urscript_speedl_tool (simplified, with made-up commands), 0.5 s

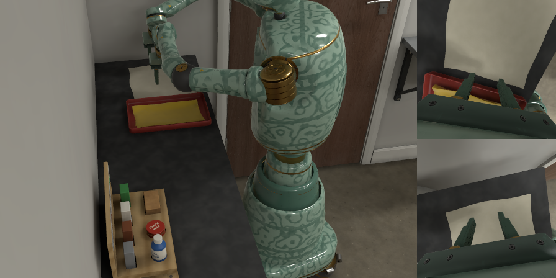R -208 1141 1975, -4 97 25, 98 -1 20, 50. L -167 1136 1784, -5 99 10, 97 2 25, 50. Base. Camera 2047, 0 63 78, 100 0 0

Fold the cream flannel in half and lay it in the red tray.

right: speedl(in_tool([0.000, 0.000, 0.000, 0.00, 0.00, 0.00]), a=5)
right: rq_move(139)
left: speedl(in_tool([0.007, -0.013, 0.009, -0.03, 0.01, 0.09]), a=5)
left: rq_move(138)
set_base([0.000, 0.000, 0.000])
